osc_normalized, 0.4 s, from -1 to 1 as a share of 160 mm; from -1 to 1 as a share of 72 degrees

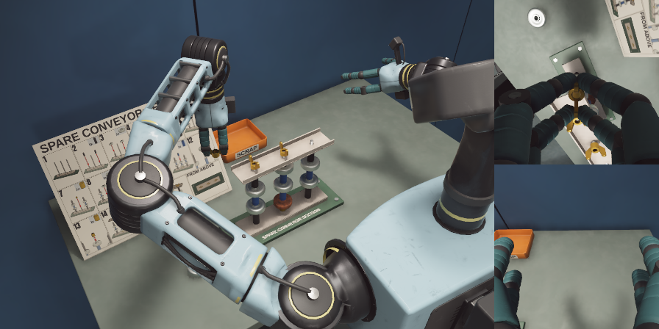R 584 -270 285, 90 8 -44, 9 -100 -1, 112, tips 19 -66 131, 19 66 131, -19 66 131, -19 -66 131. L 513 181 286, 0 0 -100, 94 -35 1, 0, tips 18 7 130, 19 -8 131, -19 -8 131, -19 7 131. Base. Camera -214 439 941, 67 -30 -68, -44 -90 -4

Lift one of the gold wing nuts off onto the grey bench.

[-0.001, 0.003, 0.001, 0.000, 0.000, 0.000, -1.00, 0.000, 0.000, 0.000, 0.000, 0.000, 0.000, 0.000, 0.000, 0.000, 0.000, 0.000, 0.000, 0.012, 0.180, -0.463, 0.001, 0.002, -0.328, 1.00, 0.000, 0.000, 0.000, 0.000, 0.000, 0.000, 0.000, 0.000, 0.000, 0.000, 0.000, 0.000, 0.000, 0.000, 0.000]
